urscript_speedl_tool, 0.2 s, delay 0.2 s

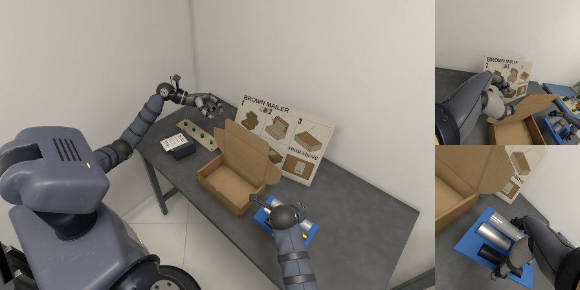R 223 766 378, 1 100 0, 65 -1 76, 96, tips 16 -19 120, 21 112 121, 4 111 123, -12 111 120, -28 103 103. L -14 585 753, 63 42 -65, -71 0 -70, 30, tips 15 -24 124, 23 -69 125, 6 -70 125, -10 -40 66, -22 -39 60. Base. Camera 865, -1 71 70, 100 1 0

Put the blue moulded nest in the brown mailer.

speedl(in_tool([0.205, 0.015, -0.017, -0.02, 0.01, 0.10]), a=5) # right
rq_move(0) # right
set_thumb([0.000, 0.000, 0.000]) # right
set_index([0.000, 0.000, 0.000]) # right
set_middle([0.000, 0.000, 0.000]) # right
set_ring([0.000, 0.000, 0.000]) # right
set_little([0.000, 0.000, 0.000]) # right
speedl(in_tool([0.000, 0.000, 0.000, 0.00, 0.00, 0.00]), a=5) # left
rq_move(174) # left
set_thumb([0.000, 0.000, 0.000]) # left
set_index([0.000, 0.000, 0.000]) # left
set_middle([0.000, 0.000, 0.000]) # left
set_ring([0.000, 0.000, 0.000]) # left
set_little([0.000, 0.000, 0.000]) # left
set_base([0.000, 0.000, 0.00])
